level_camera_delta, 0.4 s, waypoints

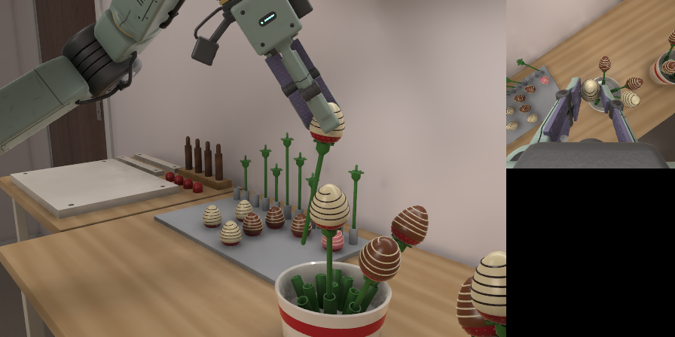R 75 70 550, 53 84 12, 8 10 -99, 32. Base. Camera 358, 0 24 97, 100 1 0

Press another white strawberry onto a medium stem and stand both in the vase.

R560518433502512504494 B500500500
